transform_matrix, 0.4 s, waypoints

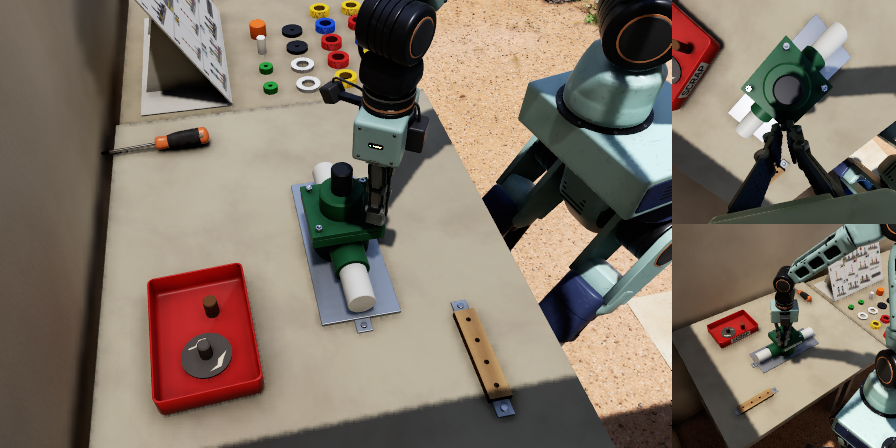R 439 20 127, 1 0 -100, -67 -74 0, 9. Base. Camera 726 516 717, -27 -62 -74, -92 40 1
matrix: 0.741 -0.671 0.007 0.439 -0.671 -0.741 -0.004 0.020 0.008 -0.002 -1.000 0.127; gripper: 0.009
base: 0.000 0.000 0.000

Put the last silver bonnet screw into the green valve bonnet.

matrix: 0.738 -0.675 0.009 0.439 -0.675 -0.738 -0.001 0.020 0.008 -0.005 -1.000 0.120; gripper: 0.000
